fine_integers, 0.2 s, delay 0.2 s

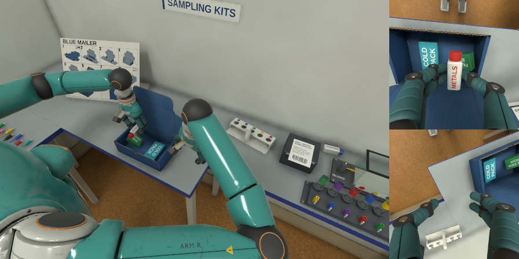R 430 -226 157, 16 22 -96, 26 93 25, 59, tips 0 -39 145, 12 38 147, -12 37 146. L 461 43 103, 1 0 -100, -4 100 0, 21, tips 0 20 145, 12 -18 146, -12 -18 146. Base. Camera 63 -462 724, 59 35 -72, 50 -87 -1
42982,-22578,15718,4255,29562,3616,5898,0,-3861,14547,1151,3754,14657,-1152,3741,14648,46095,4264,10335,-611,31331,-33,2053,0,1985,14473,1152,-1793,14608,-1151,-1763,14641,0,0,0

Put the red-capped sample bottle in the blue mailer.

42969,-22582,15691,4259,29562,3619,5954,0,-3882,14548,1152,3788,14661,-1151,3789,14651,46265,4701,7922,-498,31322,-52,558,0,1070,14158,1152,-1101,14405,-1152,-1102,14403,-1,-10,0
